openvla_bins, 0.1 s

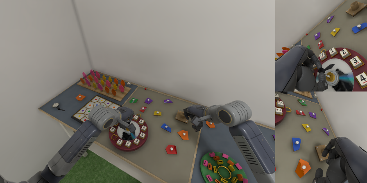R 249 152 614, 1 75 66, -29 -63 72, 18, tips 16 24 106, 17 70 108, 6 43 74, -10 40 66, -21 39 60. L -47 164 658, 5 70 71, -46 65 -60, 3, tips 17 -33 106, 18 -58 108, 6 -45 63, -10 -43 56, -22 -42 51. Base. Camera 1412, -2 -75 -66

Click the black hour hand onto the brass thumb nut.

128 128 128 128 128 128 50 128 128 128 128 128 128 128 128 128 128 128 128 128 128 128 128 128 128 128 128 128 0 128 129 129 128 128 128 128 128 128 128 128 127 128 128 128 128 128 128
